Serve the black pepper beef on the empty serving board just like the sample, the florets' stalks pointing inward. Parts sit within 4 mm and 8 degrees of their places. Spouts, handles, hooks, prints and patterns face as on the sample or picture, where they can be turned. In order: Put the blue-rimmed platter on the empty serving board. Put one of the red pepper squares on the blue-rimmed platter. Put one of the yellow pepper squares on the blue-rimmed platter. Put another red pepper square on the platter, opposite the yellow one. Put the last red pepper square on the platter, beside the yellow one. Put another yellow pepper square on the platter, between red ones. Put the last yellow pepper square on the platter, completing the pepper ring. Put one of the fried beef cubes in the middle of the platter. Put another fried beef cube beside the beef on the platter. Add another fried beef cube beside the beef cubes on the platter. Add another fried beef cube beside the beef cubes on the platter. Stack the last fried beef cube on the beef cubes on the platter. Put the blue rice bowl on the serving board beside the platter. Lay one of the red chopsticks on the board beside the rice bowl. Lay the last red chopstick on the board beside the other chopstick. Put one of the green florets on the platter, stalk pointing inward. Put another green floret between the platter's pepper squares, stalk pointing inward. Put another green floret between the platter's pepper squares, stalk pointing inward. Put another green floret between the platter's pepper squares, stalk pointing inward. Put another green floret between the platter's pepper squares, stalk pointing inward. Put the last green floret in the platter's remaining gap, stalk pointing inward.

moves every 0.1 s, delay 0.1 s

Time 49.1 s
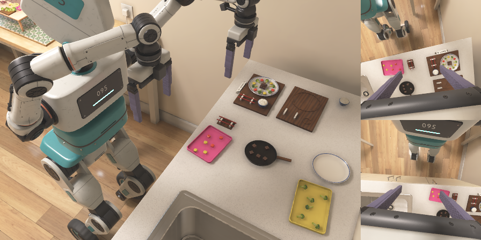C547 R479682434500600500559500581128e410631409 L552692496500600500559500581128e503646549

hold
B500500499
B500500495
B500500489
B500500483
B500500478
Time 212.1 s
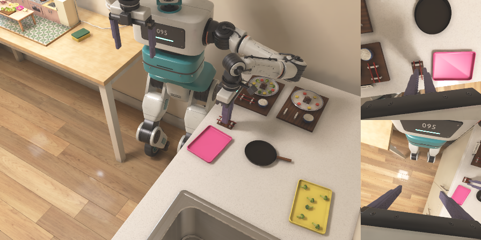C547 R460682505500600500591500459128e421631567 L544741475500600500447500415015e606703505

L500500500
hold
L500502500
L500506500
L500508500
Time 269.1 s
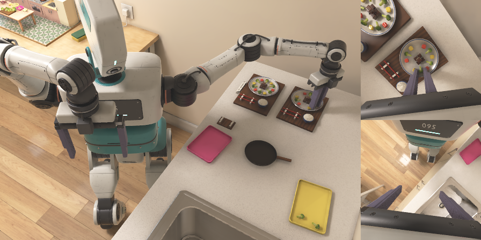C547 R445682389500600500600500502128e383631429 L636743495500600500589500545017e564685516

L500491500
L498487494500500500508
L495487480
L492490467500499500500
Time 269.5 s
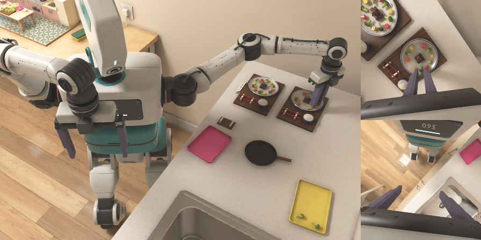C547 R445682389500600500600500502128e384631429 L635739493500600500589500545017e565683515

L489492456500498501500
L487494450499497502500
L486496448499497502500
L486496448498496502500
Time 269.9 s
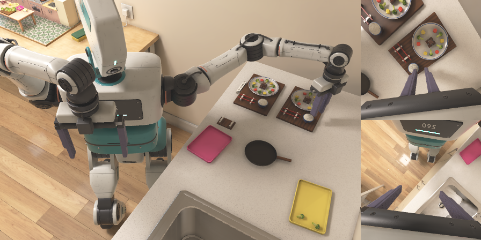C547 R445682389500600500600500502128e384631429 L630735473499600499588502548025e568682510

L486497448498495502500
L486498448498495503500
L487498448498495503500
L487498448498495503500
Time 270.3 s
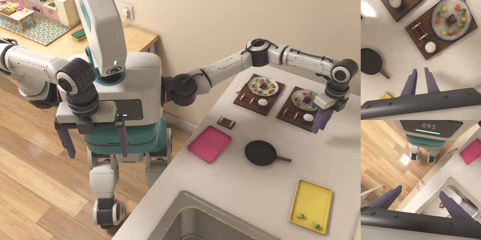C547 R445682389500600500600500502128e384631429 L624734450495600497584506554025e573683500

L487498448498495503500
L487499448498494503500
L487500448497494502500
L487500448497494502500
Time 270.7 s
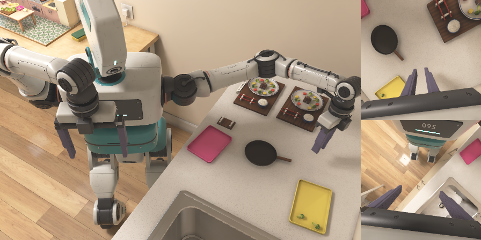C547 R445682389500600500600500502128e384631429 L617733427491599494578511561025e578687485

L487499448497494502500
L487500447498495502500
L487501448498495502500
L487502448498495502500
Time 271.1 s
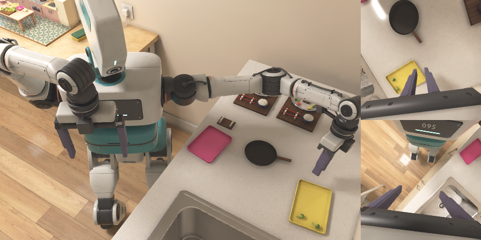C547 R445682389500600500600500502128e383631429 L611733403489599490573515567025e580696465

L488501448498496501500
L488502449498497501500e490507455
L489503452498497501500
L491505459
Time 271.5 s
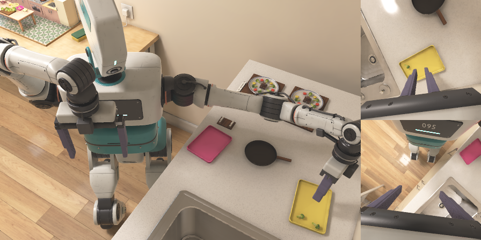C547 R445682389500600500600500502128e383630429 L605734381487598487568519571025e576700444

L494510468499498500500
L498513478
L500513487
L501510494
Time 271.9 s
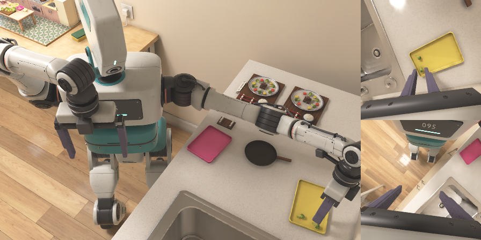C547 R445682389500600500600500502128e383630429 L603738368486598485566520573025e572700435

L501505498
hold
hold
L500504501500505500497
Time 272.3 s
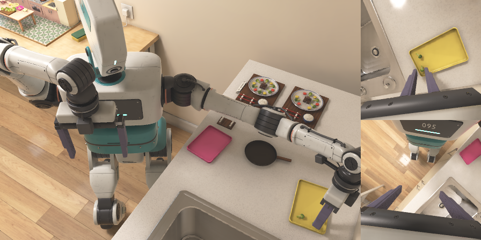C547 R445682389500600500600500502128e383630429 L603740367486598485566520572025e572701435

L500508501500509500496
L500509501500507500500
L500509501500503500500
L500507500
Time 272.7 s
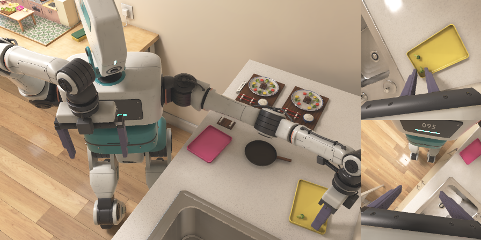C547 R445682389500600500600500502128e383630429 L603744368485598487572520566025e572702435

L500504499
hold
L500501500500500500497
hold
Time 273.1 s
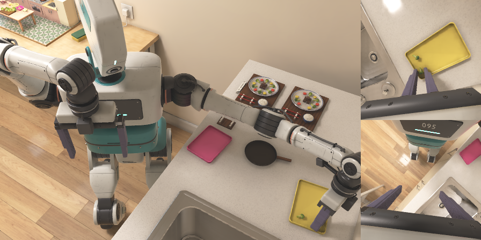C547 R445682389500600500600500502128e383630429 L603745368485598487573520566018e572702435

L500500500500500500497
hold
L500500500500500500497
hold
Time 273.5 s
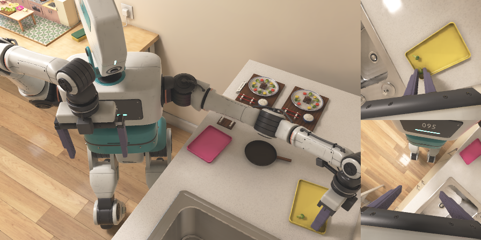C547 R445682389500600500600500502128e383630429 L603745368485598487573520566014e572702435

hold
L500499501500500500497
L500495503
L501491507500501499500
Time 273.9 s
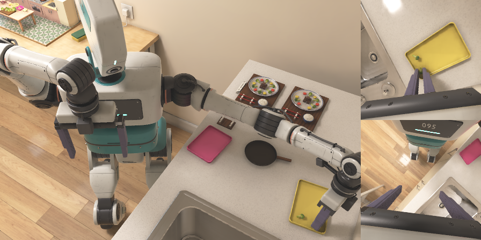C547 R445682389500600500600500502128e383630429 L603745368485598487573520566013e572702435

L503490519500502499500
L505492531500503500500
L507493537500505500500
L506494538501507500500
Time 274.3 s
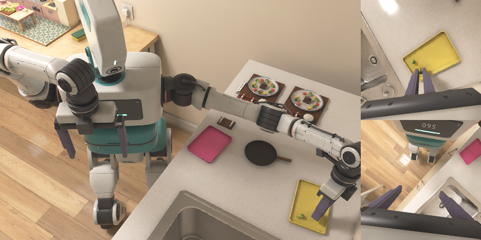C547 R445682389500600500600500502128e383630429 L605741378486598487575519563012e577702447

L506495539501508500500
L506496540501510499500
L506496540501511499500
L506496539502512499500
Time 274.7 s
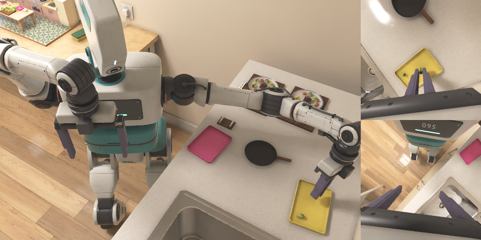C547 R445682389500600500600500502128e383630429 L608739395486599490584517552012e580698464

L506497539502513499500
L506497539501514498500e498480535
L507496540501515498500
L507497540501516498500
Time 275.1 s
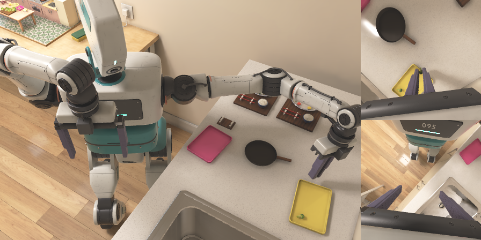C547 R445682389500600500600500502128e383631429 L611737413488599495593514534012e579689479

L506497540501516498500
L506497539501516498500
L507497539501517498500
L507498539500517498500
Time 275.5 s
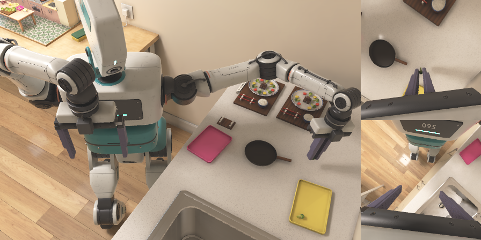C547 R445682389500600500600500502128e383631429 L614736430490599499599510510012e576682492

L506498539500516497500
L506497540500516497500
L507497540500516498500
L507498539500515498500
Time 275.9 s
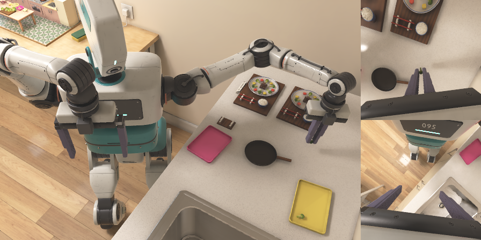C547 R445682389500600500600500502128e383631429 L617735448494600500599506485012e570679504

L506499539500515498500
L506498539500514498500
L507498540500513498500
L507499540500512498500
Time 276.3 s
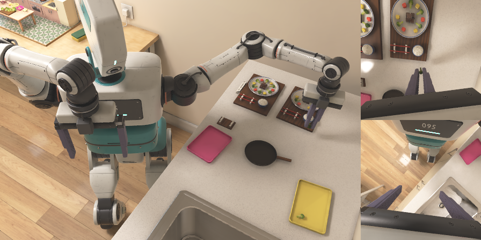C547 R445682389500600500600500502128e383631429 L620734465497600500593503463012e564679514

L506499539500510498500
L507499539500509499500
L507500540500507499500
L506501538500506499500
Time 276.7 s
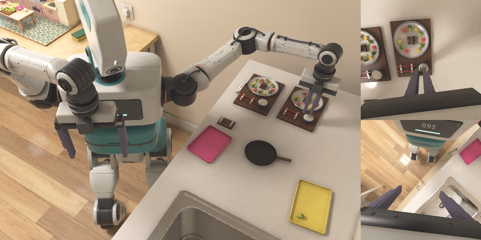C547 R445682389500600500600500502128e383631429 L623734483499600500586501450012e559680521

L505504534500504499500
L505506527500502500500
L503509515
L501511504
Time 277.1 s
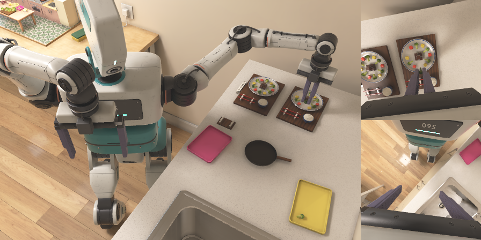C547 R445682389500600500600500502128e383630429 L626736496500600499584500445012e557682524

L500507500
hold
hold
L500503499
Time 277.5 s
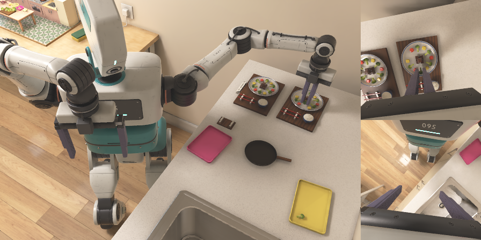C547 R445682389500600500600500502128e383630429 L626739497500600500584500445012e557683524

L499506499
L499508500
L500507500
L500505500
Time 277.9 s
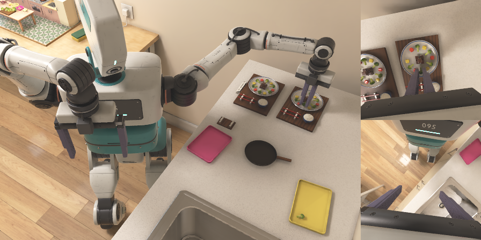C547 R445682389500600500600500502128e383630429 L626742497500600500584500445012e557684525

L500503500500501500505
hold
hold
hold
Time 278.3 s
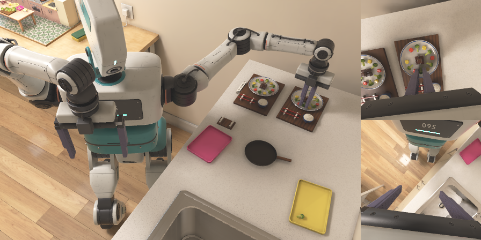C547 R445682389500600500600500502128e383630429 L626742497500600500583500445017e556684525

hold
L500494500
L499489497500500500507
L497487486
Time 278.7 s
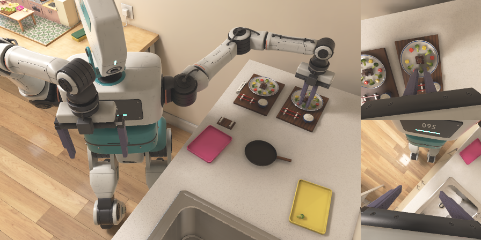C547 R445682389500600500600500502128e383630429 L625740496500600500583500445024e557683525

L494488472501502500500
L491491460501505500500
L490493453500507500500
L489495450499508500500
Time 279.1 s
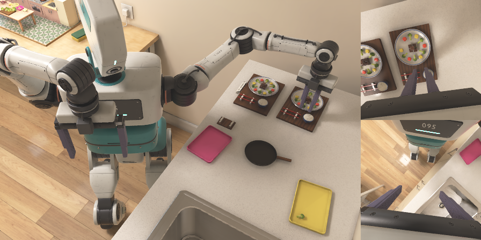C547 R445682389500600500600500502128e383630429 L622736480500600501579500439024e560681520

L489496449499510500500
L489497449500512500500
L489498449500513500500
L488498449500514500500
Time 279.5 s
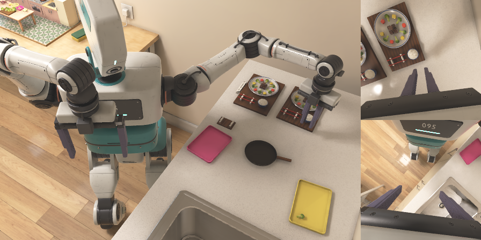C547 R445682389500600500600500502128e383630429 L617734457501600501568500426024e566681512

L488498449499514501500
L489499449499515501500
L489499449500516500500
L489499449500516500500
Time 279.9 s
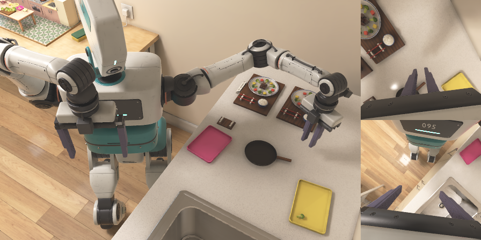C547 R445682389500600500600500502128e383630429 L611733435500600501549501413024e574683497

L489499449499516500500
L489500450499515500500
L488501449500515500500
L488501449500514500500
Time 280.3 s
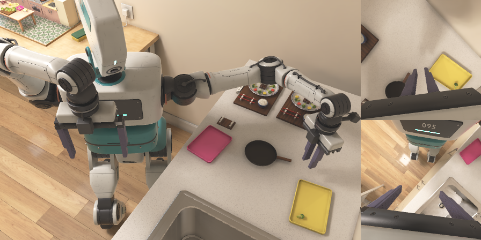C547 R445682389500600500600500502128e383630429 L606733412500600501527501404024e580690478

L489502451499512500500
L491502462499509499500e500517460
Re499499499 L493501473500506499500e498505474
L495500478500505499500e499500480
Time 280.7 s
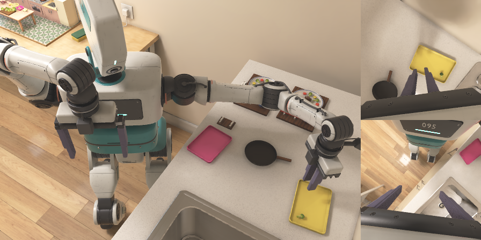C547 R445682389500600500600500502128e383630429 L601734395500600501512501401024e580697460

Re500501500 L496500479499504500500e497499482
L494502477500504500500e497501480
L492502469500506500500e494502471
L490506465500506500500e492502468
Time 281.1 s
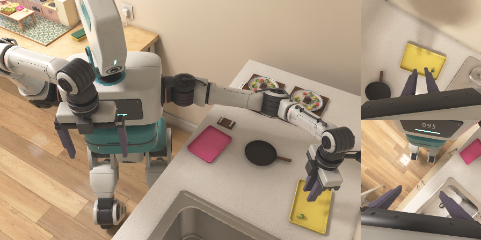C547 R445682389500600500600500502128e383630429 L598734384500600500505500400024e577698449

L490510472500504500500e493502478
L491513483499502499500
L493512493499501499500
L496510499
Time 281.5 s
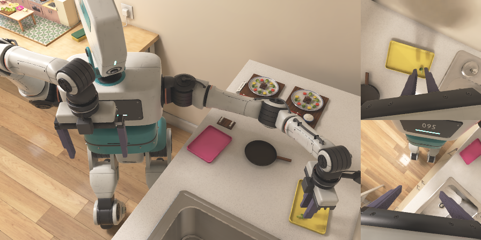C547 R445682389500600500600500502128e383631429 L594739375501600500500500400024e575699443

L498506501
hold
hold
L501503500500498501497
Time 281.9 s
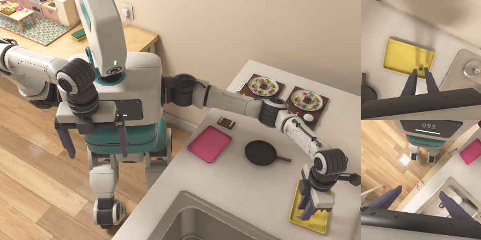C547 R445682389500600500600500502128e383631429 L594741376501600500500500400024e576699444

L502507500500496501496
L502509500
L501508500500499500500
L500506500
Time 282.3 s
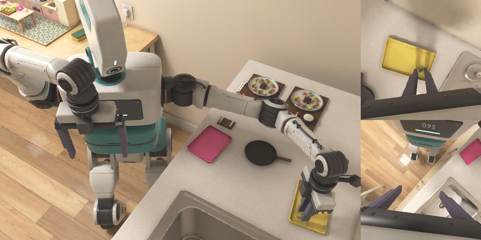C547 R445682389500600500600500502128e383631429 L594744376500600500504500400020e576700444

L500504500
hold
hold
L500500500500500500497
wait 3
L500500500500500500496
hold
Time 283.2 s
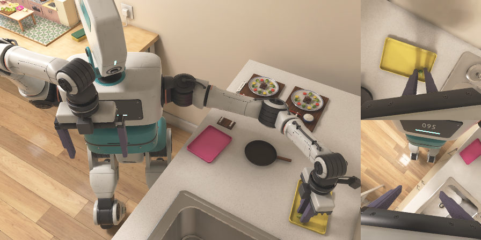C547 R445682389500600500600500502128e383631429 L594745376500600500504500400020e576701445

hold
L500500500500500500497
hold
L500500500500500500497
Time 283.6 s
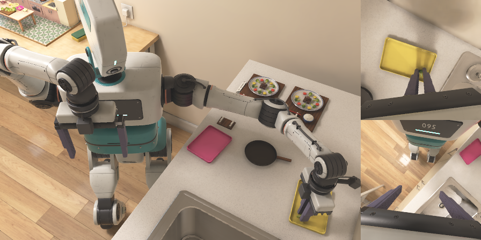C547 R445682389500600500600500502128e383631429 L594745376500600500504500400013e576701445

hold
hold
hold
L500496502500499500500
L501491507500497500500
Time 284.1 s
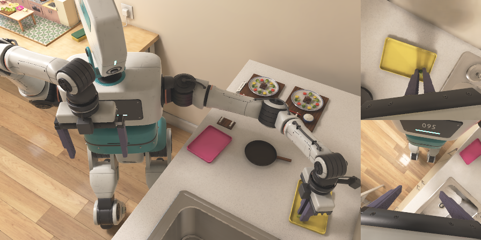C547 R445682389500600500600500502128e383631429 L594745376500600500505500400012e576700445

L504490518500493500500
L507492528500490500500
L508494534500489500500
L508495537500488500500
